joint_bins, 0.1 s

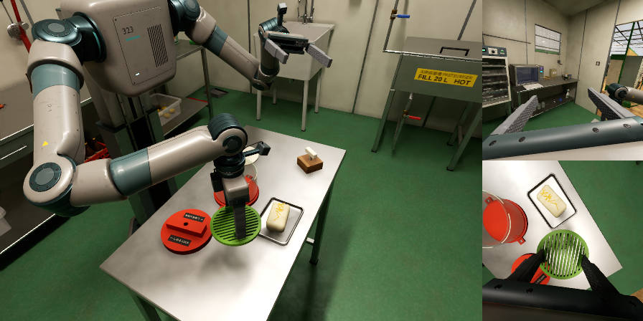R joints 60 38 -62 99 -113 101 2, 618 -235 135, 1 0 -100, 77 -64 1, 91. L joints 32 33 -17 135 -138 57 29, 630 120 441, 77 -63 -7, -60 -77 22, 128. Torso joints 790. Camera 919 -607 700, -46 64 -62, 83 56 -5

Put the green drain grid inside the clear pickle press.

131 126 121 137 131 125 126 170 128 128 128 128 128 128 128 255 128
